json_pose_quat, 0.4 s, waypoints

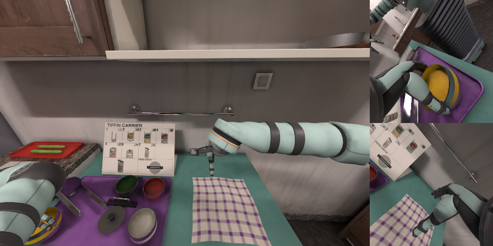R 526 -71 245, 0 0 -100, 100 0 0, 81, tips 13 -10 103, 18 89 104, 3 90 105. L 389 534 74, 8 -2 -100, 16 99 0, 81, tips 12 12 102, 18 -95 100, 5 -95 101. Base. Camera 171 6 578, 90 4 -43, 4 -100 -1
{"right": {"position": [0.526, -0.071, 0.245], "rotation": [0.000, -0.707, -0.707, 0.001], "gripper": 0.081, "thumb": [0.013, -0.010, 0.103], "index": [0.018, 0.089, 0.104], "middle": [0.003, 0.090, 0.105]}, "left": {"position": [0.389, 0.534, 0.074], "rotation": [0.042, 0.081, 0.996, -0.004], "gripper": 0.081, "thumb": [0.012, 0.012, 0.102], "index": [0.018, -0.095, 0.100], "middle": [0.005, -0.095, 0.101]}, "base": [0.000, 0.000, 0.000]}

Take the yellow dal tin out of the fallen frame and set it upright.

{"left": {"position": [0.389, 0.534, 0.068], "rotation": [0.048, 0.082, 0.996, -0.004], "gripper": 0.080, "thumb": [0.012, -0.009, 0.105], "index": [0.016, -0.074, 0.105], "middle": [0.004, -0.087, 0.103]}}
